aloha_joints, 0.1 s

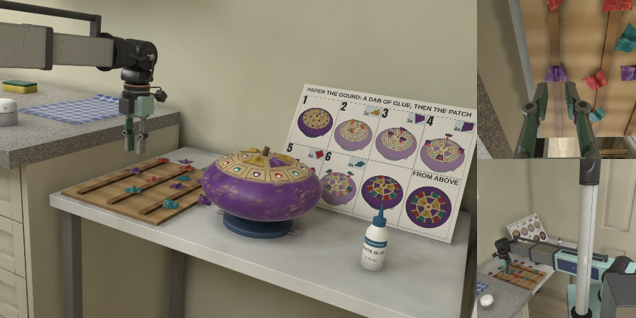R joints -56 86 143 139 1 -86 -5, 457 619 882, -1 1 -100, 88 -48 -1, 24. Torso joints 673. Base. Camera 683 -514 1215, 3 96 -29, 100 -1 8
[-0.985, 1.499, 0.143, 0.139, 0.014, -1.496, -0.086, 0.25, 0.673, 0.000, 0.000, 0.000]

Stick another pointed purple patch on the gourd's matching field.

[-0.984, 1.494, 0.143, 0.139, 0.016, -1.491, -0.089, 0.25, 0.673, 0.000, 0.000, 0.000]
